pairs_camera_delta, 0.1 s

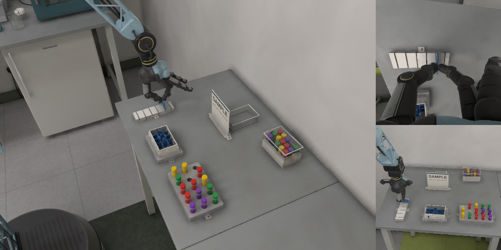R -107 -114 1360, 19 68 71, 90 -41 15, 0, tips 0 -12 176, 30 118 163, 0 9 178, -30 117 163. Base. Camera 910, -5 -73 -68

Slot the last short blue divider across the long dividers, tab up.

position x=-1 y=-22 z=-30 rotation rx=-0.1 ry=-1.9 rz=-1.8 thumb thumb_x=+0 thumb_y=+8 thumb_z=-4 index index_x=+0 index_y=-7 index_z=+5 middle middle_x=+0 middle_y=-14 middle_z=-6 ring ring_x=+0 ring_y=-6 ring_z=+4
